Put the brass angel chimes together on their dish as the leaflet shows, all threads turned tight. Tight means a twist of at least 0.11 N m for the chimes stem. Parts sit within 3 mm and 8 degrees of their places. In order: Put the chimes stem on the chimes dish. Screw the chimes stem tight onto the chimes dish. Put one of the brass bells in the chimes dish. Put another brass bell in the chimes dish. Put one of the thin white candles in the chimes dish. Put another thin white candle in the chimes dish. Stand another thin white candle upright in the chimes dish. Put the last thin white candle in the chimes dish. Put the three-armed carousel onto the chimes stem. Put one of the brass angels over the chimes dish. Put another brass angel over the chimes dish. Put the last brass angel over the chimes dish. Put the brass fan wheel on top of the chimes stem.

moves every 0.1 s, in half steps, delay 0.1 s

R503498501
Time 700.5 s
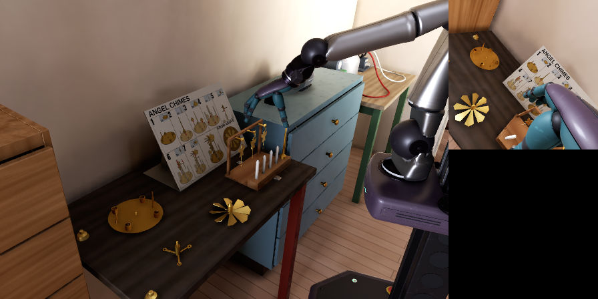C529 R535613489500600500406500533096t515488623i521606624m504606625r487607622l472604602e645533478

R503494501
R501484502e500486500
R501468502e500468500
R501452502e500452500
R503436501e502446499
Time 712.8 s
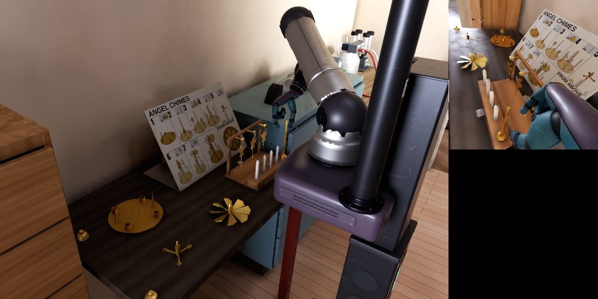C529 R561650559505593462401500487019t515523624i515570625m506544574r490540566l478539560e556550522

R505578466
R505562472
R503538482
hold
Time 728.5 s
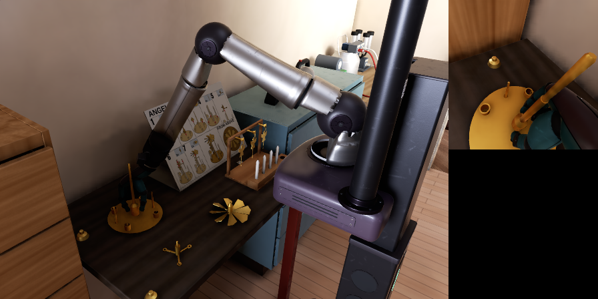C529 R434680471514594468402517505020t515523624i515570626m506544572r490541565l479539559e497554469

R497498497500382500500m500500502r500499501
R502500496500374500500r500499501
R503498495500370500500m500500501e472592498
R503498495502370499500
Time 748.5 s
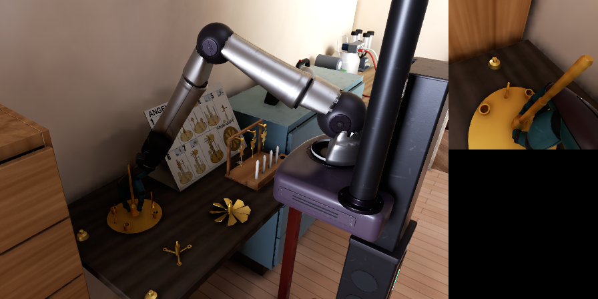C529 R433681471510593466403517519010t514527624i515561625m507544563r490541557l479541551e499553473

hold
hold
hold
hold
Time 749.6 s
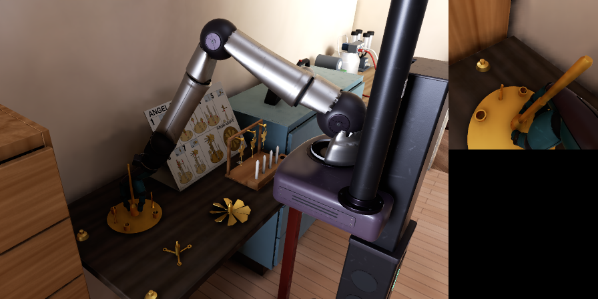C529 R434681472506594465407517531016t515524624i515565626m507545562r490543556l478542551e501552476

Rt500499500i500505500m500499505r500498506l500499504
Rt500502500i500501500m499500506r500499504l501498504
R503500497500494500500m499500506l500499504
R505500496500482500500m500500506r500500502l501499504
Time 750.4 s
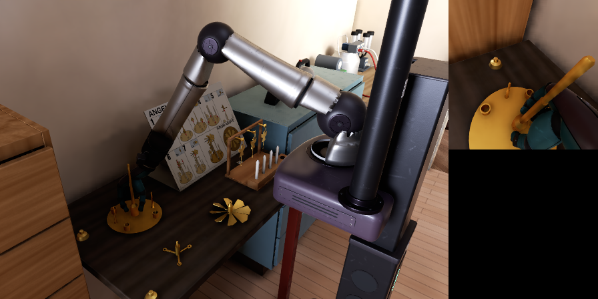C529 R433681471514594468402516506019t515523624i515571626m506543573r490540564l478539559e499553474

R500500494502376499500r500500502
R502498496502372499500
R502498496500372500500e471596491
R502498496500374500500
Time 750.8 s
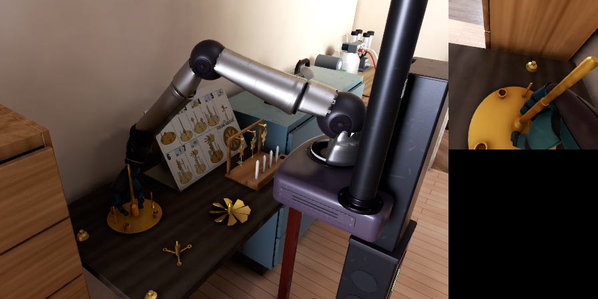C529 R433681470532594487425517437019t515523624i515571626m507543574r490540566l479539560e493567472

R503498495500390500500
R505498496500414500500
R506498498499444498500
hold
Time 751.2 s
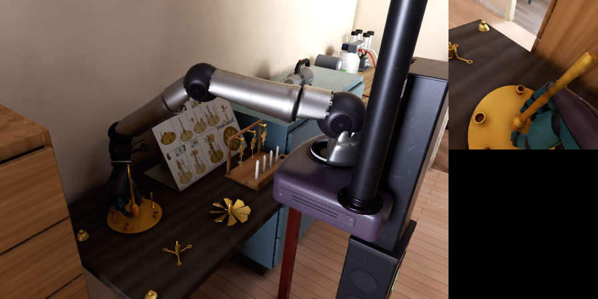C529 R433681471534594504463517408019t515523624i515571626m507543574r490540566l479539560e491577470

hold
R503498500500496500500
R503498500
hold
hold
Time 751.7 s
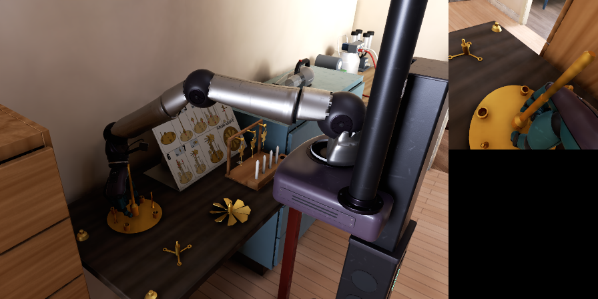C529 R433681471534594507472517406019t515523624i515571626m507543574r490540566l479539560e490581469

Rt500505500i500493500
hold
Rt500505500i500493500
Rt500505500i500498499
R503498500t500505500
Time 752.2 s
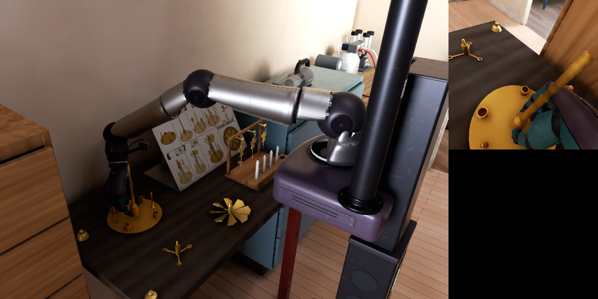C529 R433681470534594507472517406012t515528624i515566626m507543574r490540566l479539560e490581469

Rt501502499i501493498
Rt501509497i502485497m500500498r500500498l500500498
Rt502516495i504479494m500500497r500500497l501500497
R503498500500506500500t502519494i504478493m500500497
R503498503500518500500t502520493i503478492m500500497r500500497l501501497
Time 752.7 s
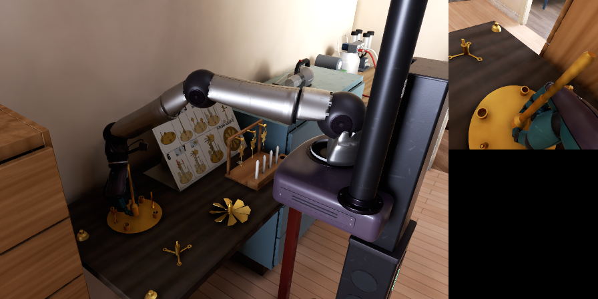C529 R433681470534594507472517406009t515529624i516563626m507543572r490540564l479539557e490581469

R504498505500544500500m500500497r500500497
R504498507500574500500m500500497l500500498
R505498509500600500500t503520494m500500497r500500497l500500498e520416514
R505498509500618500500e525406510
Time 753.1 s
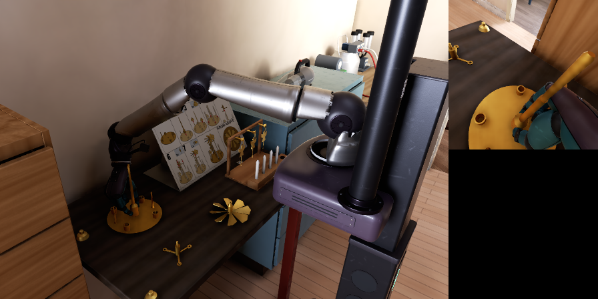C529 R433681470535594497449517416009t514529624i515563626m507544568r490540561l479540555e492573471

R508498509500626500500m500500497r500501497l500501498e527406503
R509498508502628499500
R511498506502628499500i503481493m500500497l500501498
R512498505500626500500t504521493m500501498r499501499
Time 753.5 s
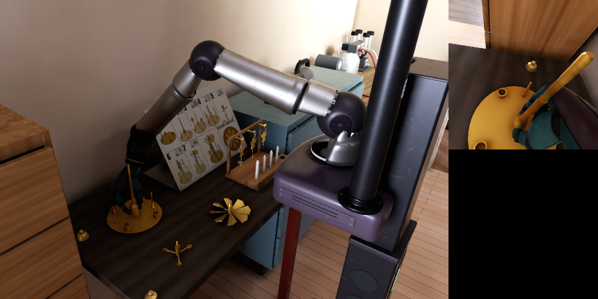C529 R433681471526594476407517466009t514528624i515562625m507544565r491541557l479540552e496559472

R512498505500612500500e530448519
R513498502502586499500e525466526
R510498499500556497500m500501499r500501499l500501499e518482524
R507498499e510492515
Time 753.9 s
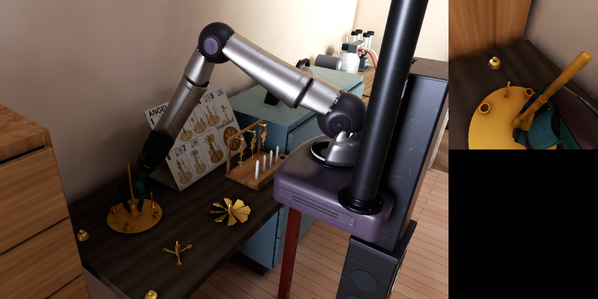C529 R434681471508594466404517523010t514529624i515562625m507545563r490542557l478541551e501552476

Re504496505
R504498499500504500500
hold
hold
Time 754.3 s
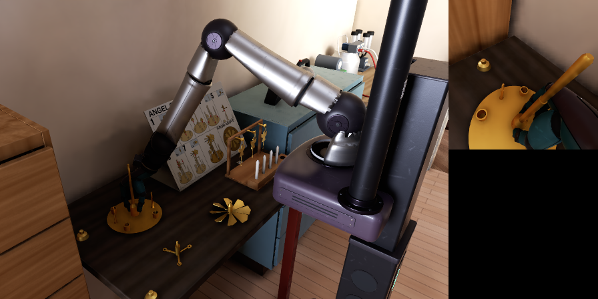C529 R434681471506594465406517531010t514529624i515562626m507545562r490542556l478542551e502552478

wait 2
Rt503511497i502490497
Rt501500500i500499500
Rt500498500i500502500
Rt500496500i500504500
Rt501494500i500507500m500500502r500499502l500499501
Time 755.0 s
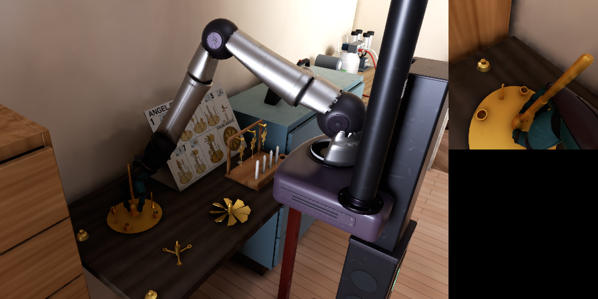C529 R434681471505594465406517531013t513527624i515565626m507545562r490542556l478542551e502552478

Ri500507499m500497504r500497503l501498505
Rt501498500i500504500m500498507r500499506l500499504
Ri500501500m499498508r500499504l501498504
R503498500500494500500i500499500m499500506r500500503l500499504
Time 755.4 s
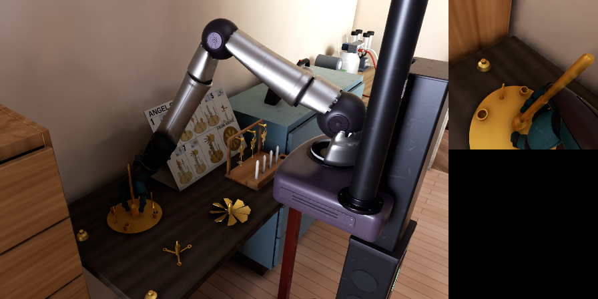C529 R434681471506594465407517531020t514522624i515571625m507543568r490540560l478540555e502552478

R503498497500482500500m500501504r500500502l501499504
R500498497501456502500m500501502r500500502
R497498497501426502500m500501502r500500502
R495498497500400500500r500500502l500500501e469546474
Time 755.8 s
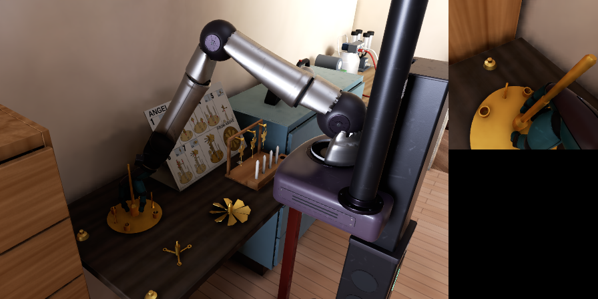C529 R434681471510594466403517518019t515523624i515571625m506543573r490540564l479539559e500552476

R499500496502384499500m500500501r500500502
R500498494502376499500
R503498495502374499500
R502498496500374500500e468596488
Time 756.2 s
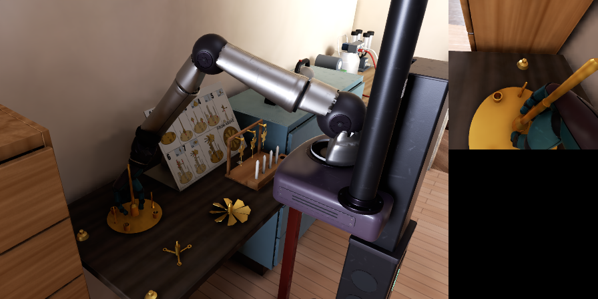C529 R433681470527594479410516459019t515523624i515571625m506543574r490540566l479539559e496560473

R502498496500376500500
R503498495499390498500
R503498495500414497500
R506498498500444497500
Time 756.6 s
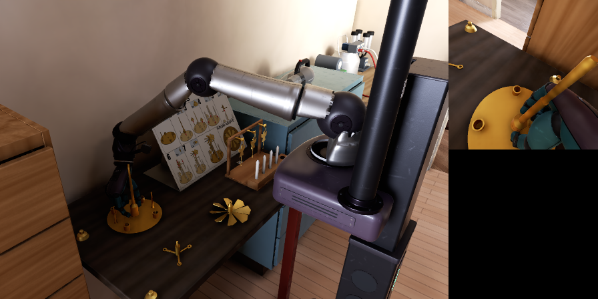C529 R433681470534594502459517410019t515523624i515571625m506543574r490540566l479539559e491577470

R504498499500470500500
R504498499
hold
hold
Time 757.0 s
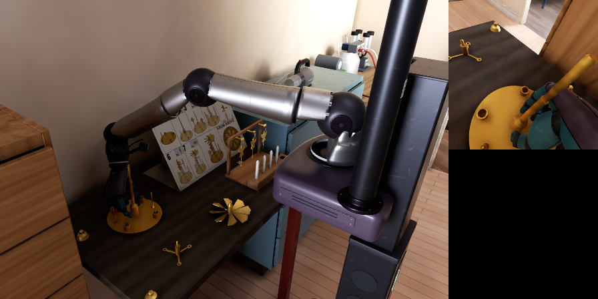C529 R434681470534594507471517406019t515523624i515571625m506543574r490540566l479539559e490580469

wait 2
Rt501505500i500496500
hold
Ri499496500
Rt500504500i500495500
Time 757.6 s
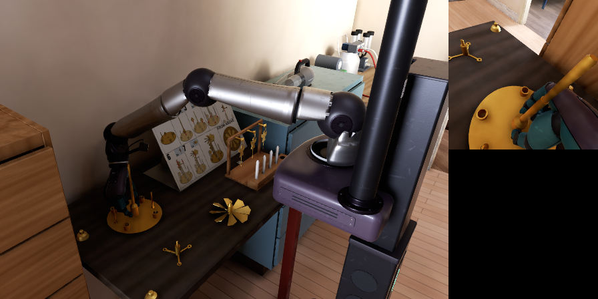C529 R433681470534594506471517406014t515527624i515567625m506543574r490540566l479539559e490580469

Rt500504500i500495500
Rt500499500i501495500
Rt500503499i500496499
Rt501511497i502490497m500500498r500500498l500500498
Rt502519494i503483494m500500497r500500497l501500497
Rt502521493i503482493m500500497
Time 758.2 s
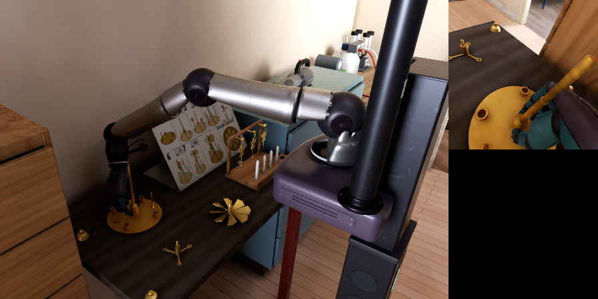C529 R433681470534594506471517406011t515528624i515563625m506543574r490540565l478539559e490580469

R503498500500502500500m500500497r500500497l501501497
R503498500500512500500t502520494i502482493m500500497r500500497
R501498502500528500500m500500497l500500498
R501498504500558500500i503482494m500500497r500500497l500500498
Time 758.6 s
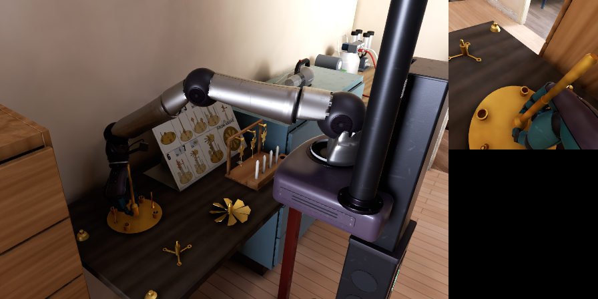C529 R434681470534594506469517406009t515529624i516562625m506544570r490540561l479540555e490580469

R501498507500588500500
R502498509500610500500m500500497r500501497l500501498e523414517
R505498509500622500500e525410510
R507498508500626500500i502483494m500500497l500501498e527412503
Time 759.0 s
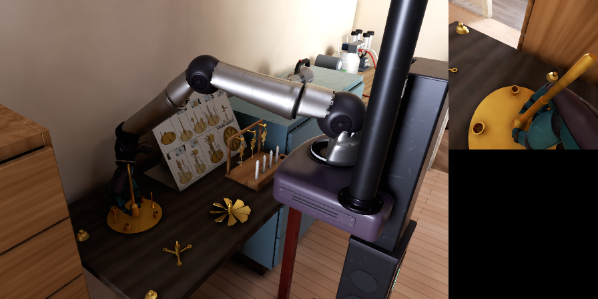C529 R433681470534594492436517425009t515528624i516562625m507544567r490540558l479540553e493571472

R507498508500628500500r499501499e528418502
R509498508500626500500e529428506
R509498508500620500500m500501499r500501499l500501499
R511498506502598499500
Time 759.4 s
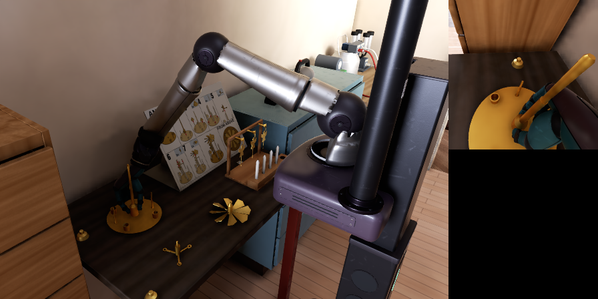C529 R433681471521594472403516483010t515528624i515561625m507544564r490541557l478541551e497558473

R511498504502572499500
R507498502502542499500t504521493r499502500
hold
hold
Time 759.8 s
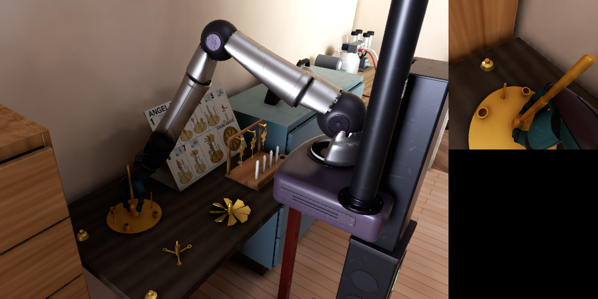C529 R434681471506594466405517528010t515528624i515562625m507545563r490542556l478542551e501552478

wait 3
Rt501510497i501491497
Rt499500500i500499500
Rt500498500i500502500
R506498500t500496500i500504500
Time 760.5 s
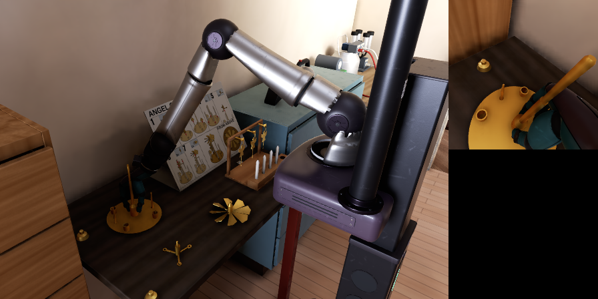C529 R433681471506594466406517531012t515527624i515563625m507545563r489543556l478542551e502552479

Rt501495500i500507500m500500502r500499502l500499501
Rm500499505r500498506l501497503
Rt500499500m500500506r500499504l500499504
Rm500500506r501497504l501499503
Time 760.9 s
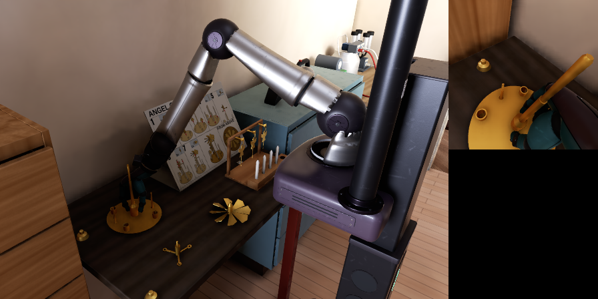C529 R434681471506594466406517531020t515522624i515569625m507544567r490542560l478540553e502552479

R502498499500494500500m500500506r500499504l501500506
R502498499500482500500m500500502r500499504
R499498498500458500500m499500502r500500502
R497498497500426500500m499500502r500500502l500500501
